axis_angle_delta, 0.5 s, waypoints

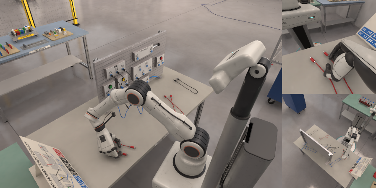R 481 47 3, -33 -40 -85, -62 78 -13, 9, tips 24 44 154, 25 88 156, 9 62 105, -14 57 94, -30 56 85. Base. Camera -31 654 1093, 40 -67 -63, -85 -52 1

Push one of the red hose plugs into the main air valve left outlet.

position: -0.1 1.4 -0.1; rotation: 0.79 -0.25 -0.55 0.2; gripper: 1.1; thumb: 0.0 0.0 0.0; index: -0.1 0.3 0.2; middle: 0.0 0.0 0.1; ring: 0.0 0.0 -0.1; little: 0.0 0.0 -0.1
base: 0.0 0.0 0.0
